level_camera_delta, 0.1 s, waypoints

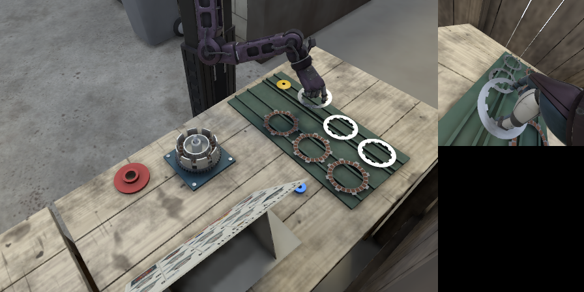R 280 702 765, 12 99 9, 54 1 -84, 40, tips 14 5 105, 16 81 106, 5 34 54, -8 32 50, -18 32 46. Base. Camera 792, -4 78 62, 100 5 0

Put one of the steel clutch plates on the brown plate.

R474471430500505500515t499490499i501511497m500500500r500500500l501501500 B499501501
